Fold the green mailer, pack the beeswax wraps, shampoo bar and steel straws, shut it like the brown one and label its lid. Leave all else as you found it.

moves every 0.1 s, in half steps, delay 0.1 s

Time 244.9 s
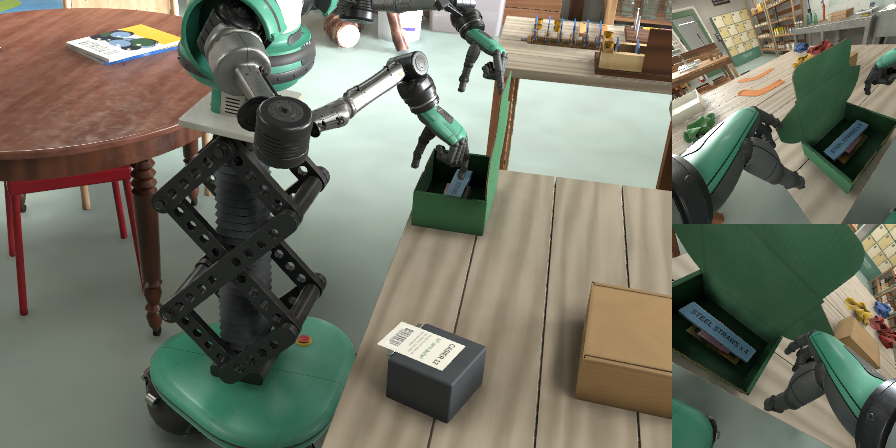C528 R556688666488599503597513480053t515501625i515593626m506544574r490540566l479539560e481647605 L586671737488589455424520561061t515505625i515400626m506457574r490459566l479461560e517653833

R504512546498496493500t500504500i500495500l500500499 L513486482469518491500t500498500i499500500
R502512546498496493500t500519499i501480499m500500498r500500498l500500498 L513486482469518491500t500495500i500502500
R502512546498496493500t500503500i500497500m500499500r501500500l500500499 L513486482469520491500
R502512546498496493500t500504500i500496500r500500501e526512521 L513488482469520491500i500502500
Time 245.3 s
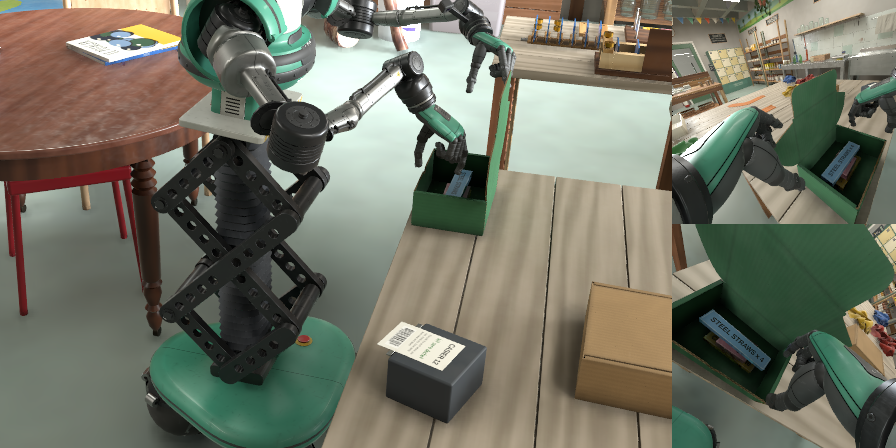C528 R557691676492600501598508483039t515510625i515583626m506544574r490540565l479539559e487651609 L589667732487578438434539564060t515504625i515402626m506457575r490459567l479461560e517662828

R500514547498496493500m500500501l500500501e525510520 L514488480469520491500t500496500i500503500r500500499l500500499
R498512546498496493500t500503500i500494500 L516488480471520491500t500481501i500518502m500500497r500500497l500500498
R496510544498496493500t501516498i502482497m500500498r500500498l500500499 L516484480471518491500t500496500i500502499m500500499r500501500l501500500
R495510543498496493500t500502500i500498500m500501500r500500499l501500500 L516486480471518491500i500498498r500500501l500500501
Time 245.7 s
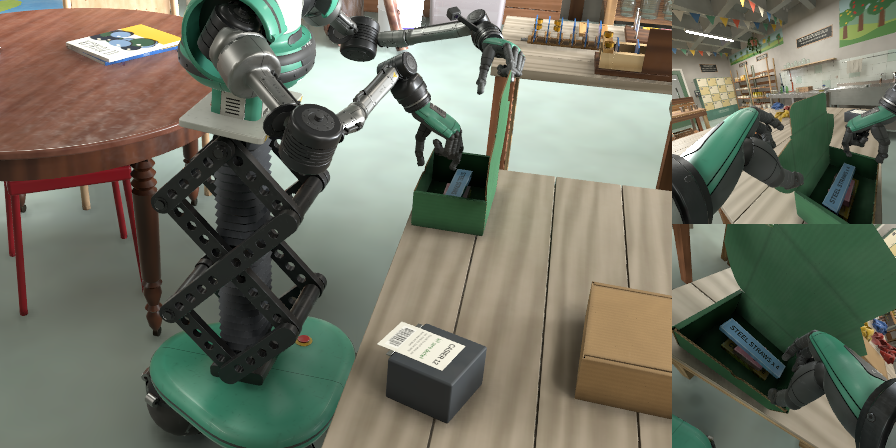C528 R557694686497600500599503486033t515513625i515578626m506543574r490540566l479539559e493654614 L593664728481564425446557562047t515495625i515410627m506456574r490459565l479461559e520672818

R495510543501496492500t499499500i499500500m500500501r500500501 L517486478469518491500t500504499i500495498m500500501l500500501
R493510542501496492500t500498501i499503501m500500501r500500501l500500501 L518486479469520491500t500501500i500501500m500500501
R493510540499496491500t500508499i500492499m500500499r500500499l500500499 L518488479471520491500t500489500i500512501m500500499r500500498l500500498
R492508538499496491500t500502500i500499500m499500500r500501500l500500501 L518486479471518491500t500499500i500503500m500500501r499500500l501500500
